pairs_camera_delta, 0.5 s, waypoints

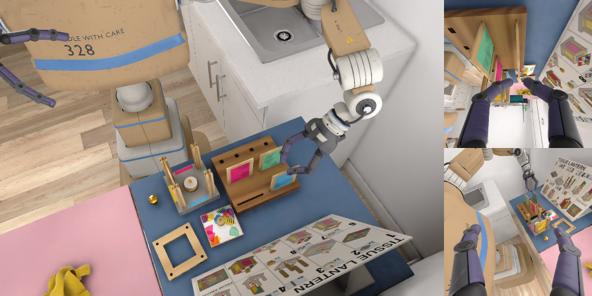R -331 -158 630, 84 19 51, -3 95 -30, 126, tips 0 -74 146, 0 74 147. L 167 43 809, -56 63 54, 40 78 -49, 17, tips 0 17 146, 0 -16 146. Base. Camera 872, -4 -52 -85

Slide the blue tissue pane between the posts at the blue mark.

R: position x=+0 y=+0 z=+0 | L: position x=+3 y=+15 z=+21 rotation rx=-0.1 ry=-0.2 rz=-0.5 thumb thumb_x=+0 thumb_y=+0 thumb_z=+0 index index_x=+0 index_y=+1 index_z=+0 | base forward=+0 left=+0 turn_left=+0.0
